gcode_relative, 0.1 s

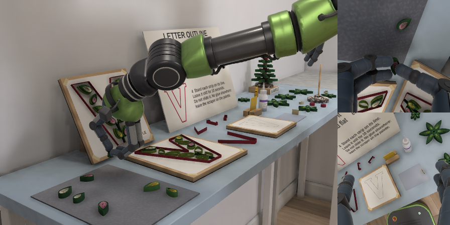R 445 -188 205, 63 5 -78, -22 -95 -24, 126, tips 0 -75 146, 12 74 147, -12 74 147. L 494 470 48, 27 9 -96, 90 33 29, 3, tips 0 11 130, 12 -10 131, -12 -9 131. Base. Camera -153 919 330, 70 -67 -24, -69 -72 -1

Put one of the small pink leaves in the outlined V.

T2 G91 G1 X2.8 Y-6.1 Z4.5 A0.8 B-2.6 C1.3 S0.0
